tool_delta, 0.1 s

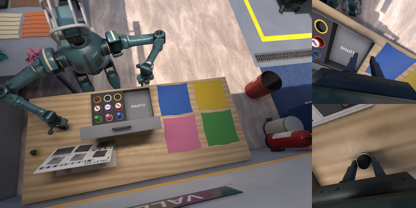R -570 1245 207, 2 98 -17, -99 0 -11, 42. L 24 1082 519, 0 100 -2, 91 1 40, 36. Base. Camera 1287, 9 94 32, 99 -10 0

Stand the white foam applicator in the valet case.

R500500500500500500497 B500500500
